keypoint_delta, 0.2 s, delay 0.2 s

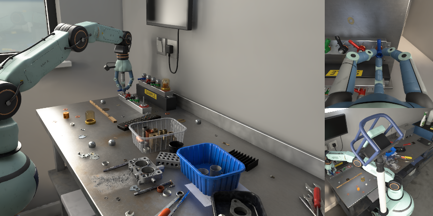R -195 425 1503, 0 100 1, -5 -1 100, 16, tips 0 -15 146, 14 8 146, -14 8 146. Base. Camera 488, 0 34 94, 100 -1 0

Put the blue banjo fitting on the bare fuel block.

R500511500499499515501500485t500505498i493497497m507497497
